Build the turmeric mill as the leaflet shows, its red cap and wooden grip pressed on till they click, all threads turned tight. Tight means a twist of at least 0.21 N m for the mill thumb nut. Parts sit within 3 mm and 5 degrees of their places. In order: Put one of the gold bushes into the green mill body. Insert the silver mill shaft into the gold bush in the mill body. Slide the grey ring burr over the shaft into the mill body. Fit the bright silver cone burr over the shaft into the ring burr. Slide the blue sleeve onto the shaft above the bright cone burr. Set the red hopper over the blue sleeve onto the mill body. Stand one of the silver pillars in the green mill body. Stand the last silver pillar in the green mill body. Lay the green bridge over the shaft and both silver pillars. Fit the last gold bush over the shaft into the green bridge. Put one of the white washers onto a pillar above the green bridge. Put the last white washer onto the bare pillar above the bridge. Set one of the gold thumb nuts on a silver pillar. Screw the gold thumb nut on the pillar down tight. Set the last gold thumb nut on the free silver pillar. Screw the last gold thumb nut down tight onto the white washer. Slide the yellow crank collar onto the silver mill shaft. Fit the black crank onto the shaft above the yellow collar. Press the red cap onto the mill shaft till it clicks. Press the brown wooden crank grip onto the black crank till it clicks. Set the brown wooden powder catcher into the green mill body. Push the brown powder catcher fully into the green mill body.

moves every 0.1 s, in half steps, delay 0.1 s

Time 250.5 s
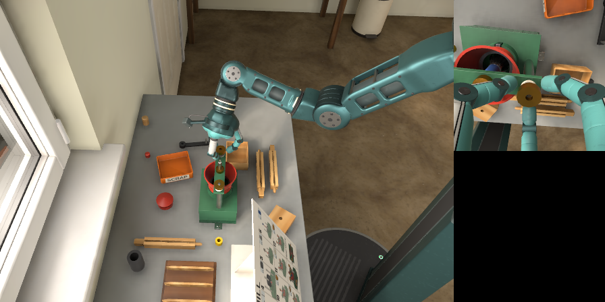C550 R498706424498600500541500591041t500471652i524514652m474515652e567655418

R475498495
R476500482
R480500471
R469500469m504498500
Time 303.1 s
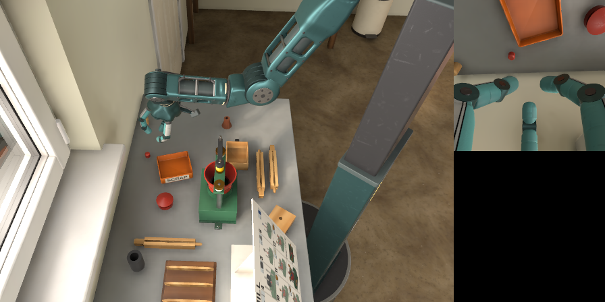C550 R447711444477597498457488411031t500476652i520512652m480512652e516650436

R473512517509446467500
R479512515506438476500
R481512514504434486500
R484510513502434496500
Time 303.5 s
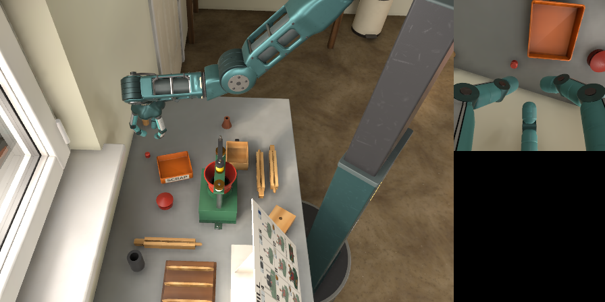C550 R442713447499600500495500400031t500476652i520512652m480512652e506642436

R484512513500432500500
R484510513499432502500
R484510513500432500500
R484512513500432500500
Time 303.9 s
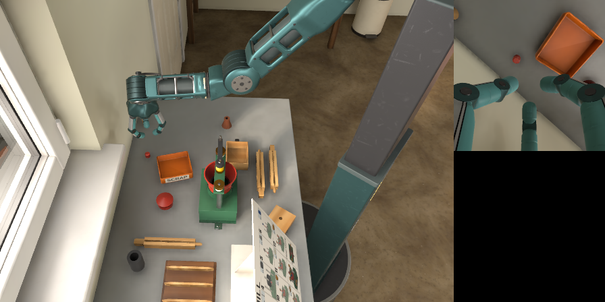C550 R439715450500600500542500409031t500476652i520512652m480512652e511647438

R482510512499432502500
R485510511499434502500
R486508512499438502500
R487508510500444500500
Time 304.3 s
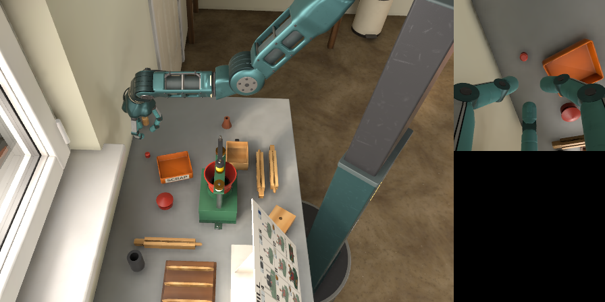C550 R435718452500600500579500438031t500476652i520512652m480512652e514649442

R490508509500456500500
R493506506499470502500
R497502503499484502500
hold
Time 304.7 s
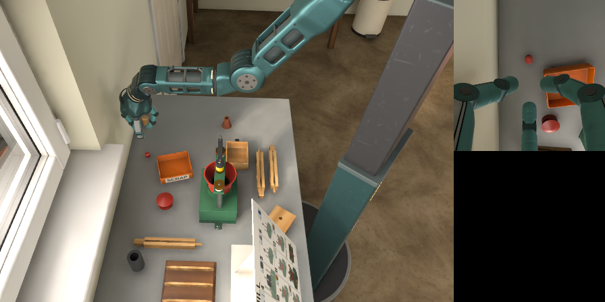C550 R433719454500600500593500463031t500476652i520512652m480512652e515649444

hold
R502500501
R502502501
R500510500e500510500
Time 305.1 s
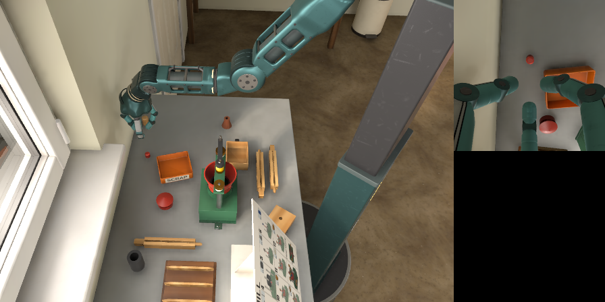C550 R433719454500600500593500464031t500476652i520512652m480512652e515649444

R500524500e498524499
R500540500e498538499
R500552500e498542499
R500554500e496542498
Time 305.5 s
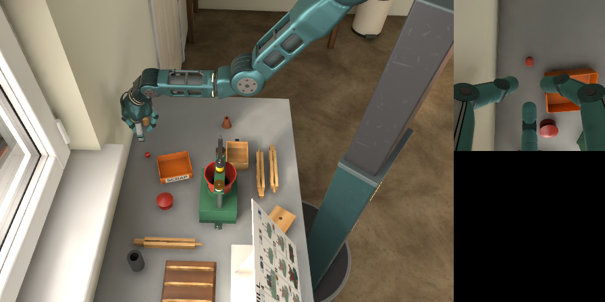C550 R434725454500600500593500464031t500476652i520512652m480512652e515655444

R500546500e498542499
R500542500e500542500
R500540500e500542500
R500540500e500542500
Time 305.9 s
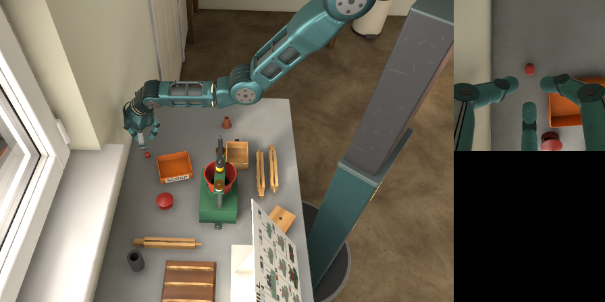C550 R434735454500600500593500464031t500476652i520512652m480512652e515664444

R500530500e503544499
Re503532499
hold
hold
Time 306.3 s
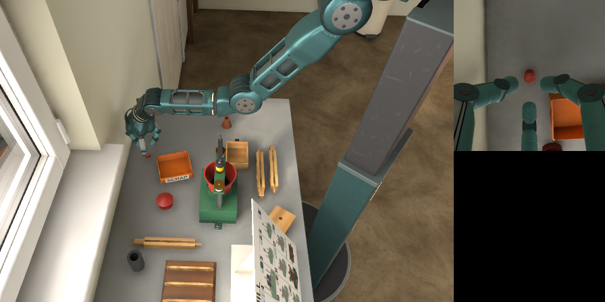C550 R433740454500600500593500464031t500476652i520512652m480512652e515670444

hold
hold
R500518500
R502536501503500499500
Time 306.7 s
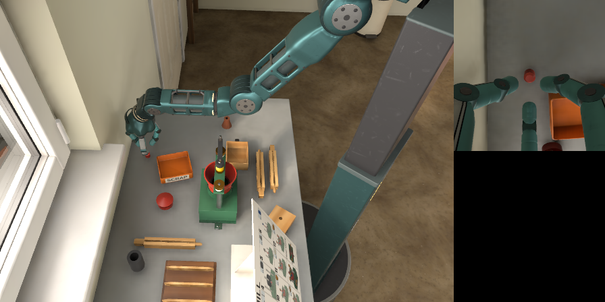C550 R433740454500600500593500464031t500476652i520512652m480512652e515670444

R502542501
R500536500
R499530502
R500524500
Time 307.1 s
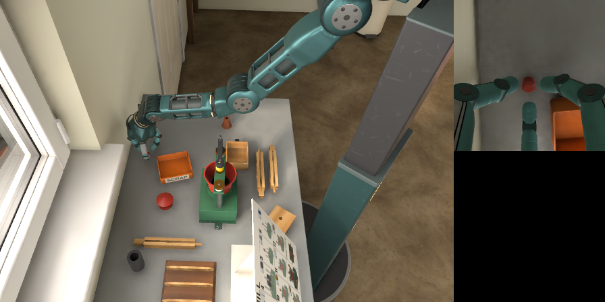C550 R434748454500600501593500464031t500476652i520512652m480512652e512668444

R500514500
hold
hold
hold
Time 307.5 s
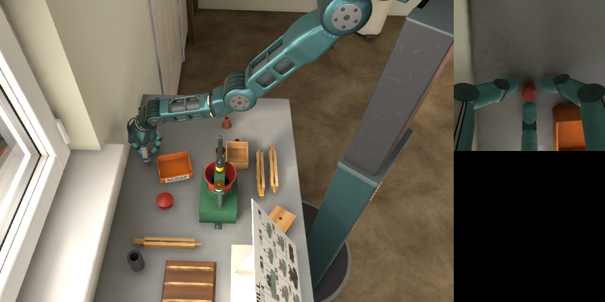C550 R434750454500600501593500464031t500476652i520512652m480512652e511667444

Rt500505500i497498500m504498500
hold
Rt500505500
Rt500505500i497498500m504498500
Rt500505500i497498500m504498500
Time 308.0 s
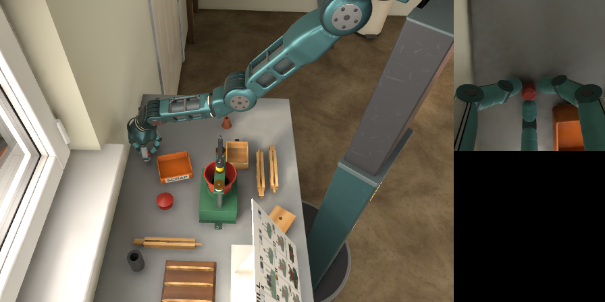C550 R434750454500600501593500464022t500482652i518510652m483510652e511667444

Rt500505500i497498500m504498500
Rt500505500i497498500m504498500
Rt500499500i497498501m499500500
Rt500506497i494497497m507496496
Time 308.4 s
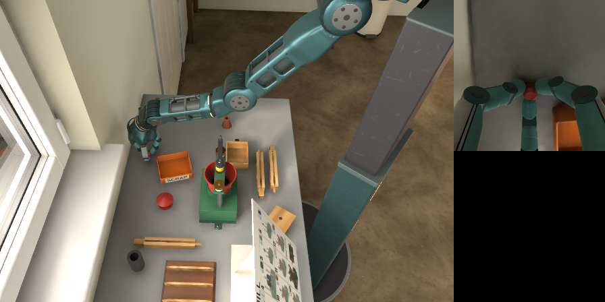C550 R434750454500600501593500464015t500486653i515509652m486508653e511667444

Rt500518490i480489487m522487486
Rt500524486i474485481m528484480
Rt500522487
hold
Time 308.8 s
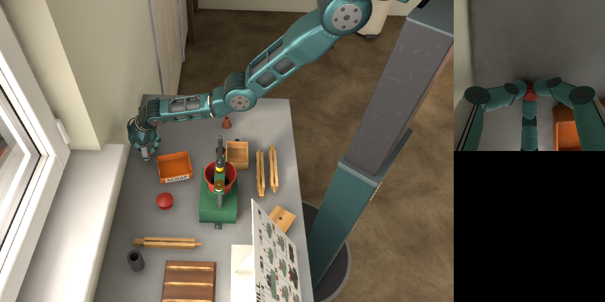C550 R434750454500600501593500464011t500488652i513507651m487508652e511667444

hold
R500496500
R500484500e500484500
R500468500e499466502
